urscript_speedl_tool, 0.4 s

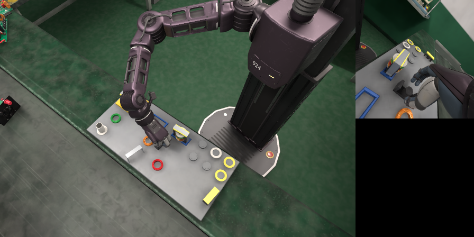R -64 809 360, 0 100 0, 75 0 -66, 34, tips 13 16 104, 20 63 105, 5 63 105, -9 34 55, -18 33 50. Base. Camera 1617, 0 87 48, 100 0 0

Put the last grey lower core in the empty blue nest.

speedl(in_tool([-0.001, 0.001, 0.036, 0.00, 0.00, 0.00]), a=5)
rq_move(145)
set_thumb([0.000, 0.000, 0.000])
set_index([0.000, 0.000, 0.000])
set_middle([0.000, 0.000, 0.000])
set_ring([0.000, 0.000, 0.000])
set_little([0.000, 0.000, 0.000])
set_base([0.000, 0.000, 0.000])
